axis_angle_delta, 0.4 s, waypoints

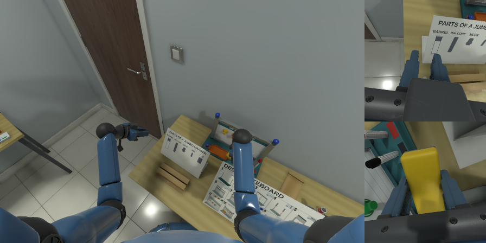R 467 -297 175, 1 -19 -98, -65 74 -14, 47. L 587 204 257, 46 -54 -70, -70 -71 9, 22. Base. Head 0 52. Camera 106 0 957, 62 0 -78, 0 -100 0

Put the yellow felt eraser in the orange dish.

right position: 4.0 7.0 -6.2; rotation: 0.65 0.05 0.76 17.3; gripper: 4.5
left position: 0.0 0.0 0.0; gripper: 2.2
base: 0.0 0.0 0.0
head: 0.1 0.1
